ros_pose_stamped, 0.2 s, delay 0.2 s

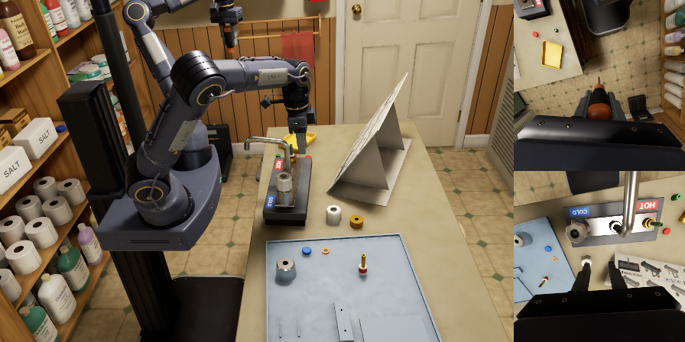R 456 -11 224, 7 -1 -100, 7 100 0, 33. L 189 490 381, 0 -1 -100, -94 34 -1, 29. Base. Camera 488 -1055 867, -13 81 -57, 99 10 -10
right_pose: {position: {x: 0.4560, y: -0.0114, z: 0.2239}, orientation: {x: 0.033, y: 0.999, z: -0.001, w: 0.037}}
right_gripper: {position: 0.0326}
left_pose: {position: {x: 0.1890, y: 0.4903, z: 0.3809}, orientation: {x: 0.576, y: -0.818, z: 0.004, w: 0.001}}
left_gripper: {position: 0.0289}
base: {forward: 0.0000, left: 0.0000, turn_left: 0.000}

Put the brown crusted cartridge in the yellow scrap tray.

right_pose: {position: {x: 0.4296, y: 0.0870, z: 0.2490}, orientation: {x: 0.033, y: 0.998, z: -0.003, w: 0.056}}
left_pose: {position: {x: 0.1890, y: 0.4904, z: 0.3811}, orientation: {x: 0.576, y: -0.818, z: 0.004, w: 0.001}}
left_gripper: {position: 0.0001}
base: {forward: -0.0001, left: 0.0000, turn_left: 0.000}
